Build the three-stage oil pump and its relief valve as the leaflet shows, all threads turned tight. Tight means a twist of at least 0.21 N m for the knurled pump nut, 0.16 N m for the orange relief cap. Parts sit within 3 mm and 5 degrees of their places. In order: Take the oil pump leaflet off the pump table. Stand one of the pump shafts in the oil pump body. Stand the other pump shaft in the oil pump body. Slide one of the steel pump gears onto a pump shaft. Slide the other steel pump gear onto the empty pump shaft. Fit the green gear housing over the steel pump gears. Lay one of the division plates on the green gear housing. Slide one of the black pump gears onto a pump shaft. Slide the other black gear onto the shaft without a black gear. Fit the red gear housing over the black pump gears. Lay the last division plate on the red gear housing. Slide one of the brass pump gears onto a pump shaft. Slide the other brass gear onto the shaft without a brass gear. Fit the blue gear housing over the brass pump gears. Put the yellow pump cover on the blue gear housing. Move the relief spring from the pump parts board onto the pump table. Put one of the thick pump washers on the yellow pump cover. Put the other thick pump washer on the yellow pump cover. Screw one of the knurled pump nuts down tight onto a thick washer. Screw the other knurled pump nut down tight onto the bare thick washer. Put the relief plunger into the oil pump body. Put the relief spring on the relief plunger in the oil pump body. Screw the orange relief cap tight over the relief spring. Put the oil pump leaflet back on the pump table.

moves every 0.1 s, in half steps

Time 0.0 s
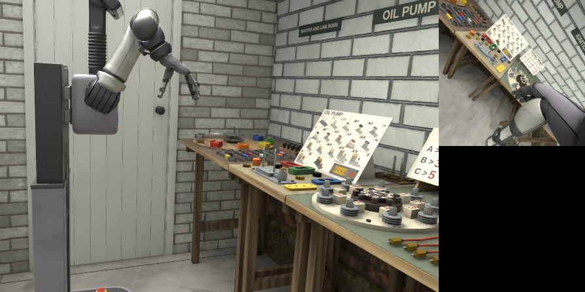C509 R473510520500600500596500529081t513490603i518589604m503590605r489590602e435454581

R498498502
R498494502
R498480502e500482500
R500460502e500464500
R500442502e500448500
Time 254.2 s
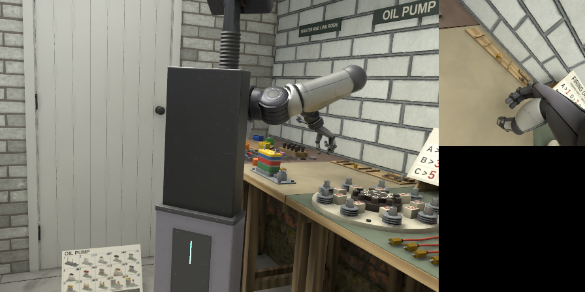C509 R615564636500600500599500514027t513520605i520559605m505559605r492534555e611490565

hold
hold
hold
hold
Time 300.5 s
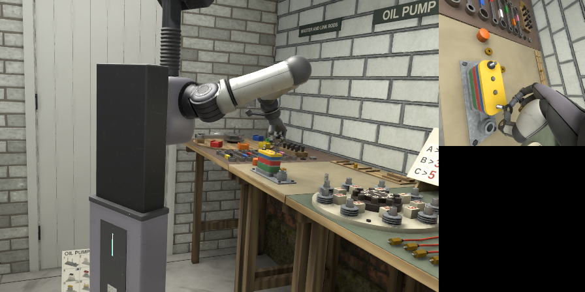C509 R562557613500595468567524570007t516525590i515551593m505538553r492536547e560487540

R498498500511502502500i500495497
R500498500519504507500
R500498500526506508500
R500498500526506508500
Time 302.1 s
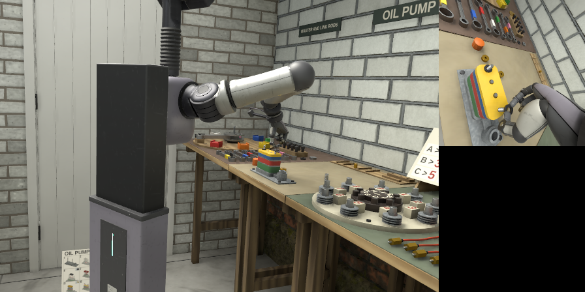C509 R562559614494598483568516571007t516525591i515551591m505538553r492536547e561491532

R500512502494500511500
R500518502494500511500
R498520502
R498522500
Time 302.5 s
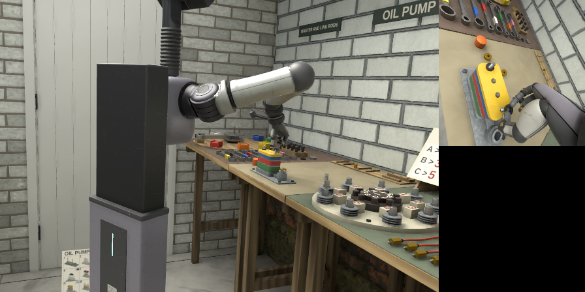C509 R562562614489597480567522571007t516525591i515551591m505538553r492536547e562492534

R498524500
R498518500
Rt500506497
hold
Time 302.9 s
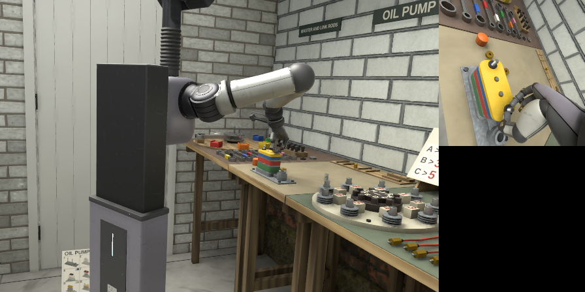C509 R562565614489597480567522570007t515525591i515551591m505538553r492536547e562493535

hold
hold
Rt500504498i501497499
Rt500502500i500499500
Rt500499500i500501500
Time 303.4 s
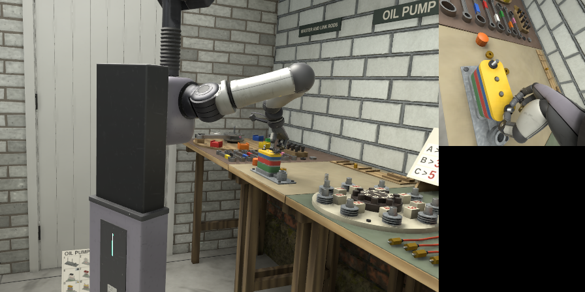C509 R562565614489597480567522570007t515525591i515551592m505538553r492536547e562493535

Rt500498500i500502500
Rt500496500i500504499
Rt499495500i499505500
Rt499492500i499510500m500499504r500499504
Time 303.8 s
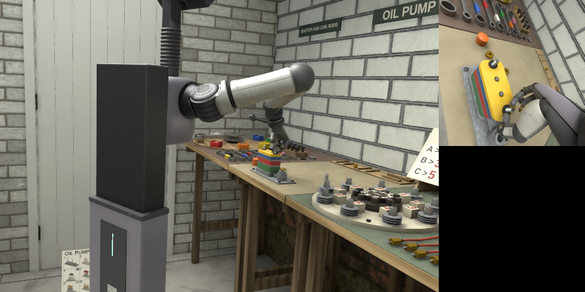C509 R562565614489597480567522570013t515521591i515555591m505538553r492536547e562493535

Rt499495499i499508500m500498506r500498505
Ri499506500m500499506r500498506
Rm500500505r500499505
Ri499503500m500501504
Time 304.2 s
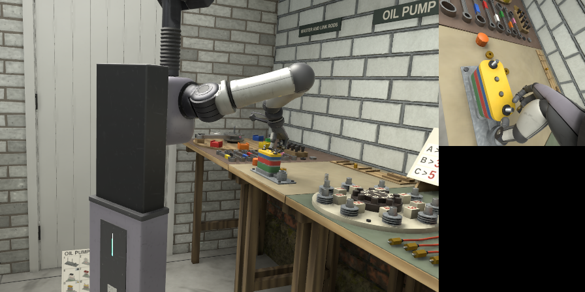C509 R562565614489597480567522571021t514516590i514562591m505536560r492534553e562493535

hold
Rr500500501
Ri500501501
R498498500
R498486500
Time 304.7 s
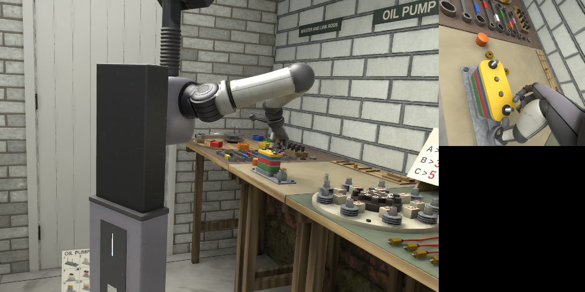C509 R562565614489597480567522571022t514516590i514564591m505537562r492534555e562493535

R498472500
R498464500i500499500
R496464501
hold
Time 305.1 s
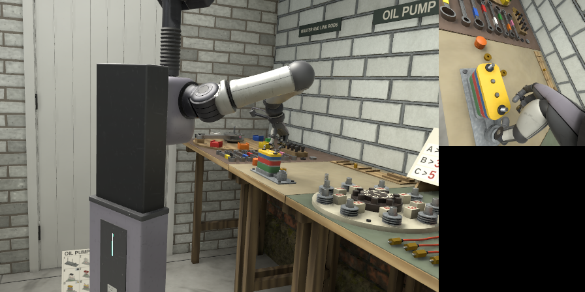C509 R562560614489597480567522570022t514516590i513564592m505537562r492534555e561491534

R498486500
hold
hold
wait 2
Rt500499502i500501502m500500501
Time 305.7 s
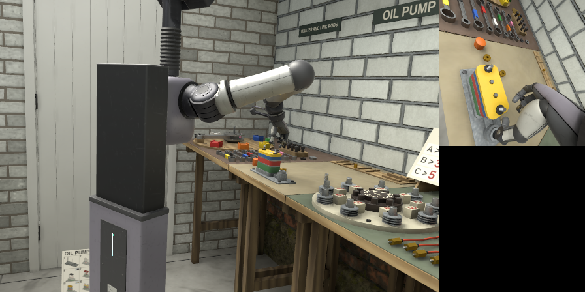C509 R562559614489597480567522571022t514516590i513563592m505537562r492534555e561491533

Rt500496507i500506508m499500510
Rt501487513i502516513m499511529
Rt500479512i503521510m499537540
Rt500479506i506517504m501549531
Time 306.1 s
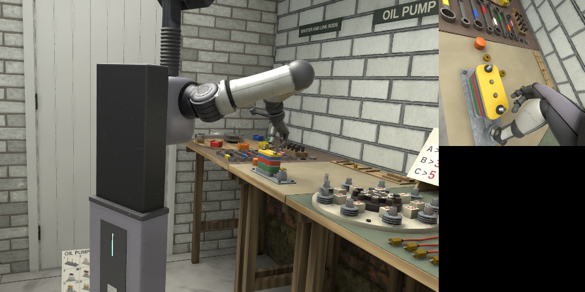C509 R562559614489597480567522570059t514499605i516584605m504557600r492534555e561491533

Rt498487500i503506500m501537513
Rt498494498i503503499m501522501
hold
hold
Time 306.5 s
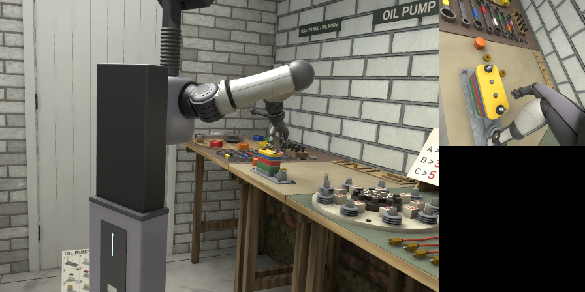C509 R562559614489597480567522570081t512490603i519587605m505589605r492534555e561491533

Rt500499500i501503499
hold
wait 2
R501482508t500512502i500491501m500492500
R505470519500498500500i500488501m500488500
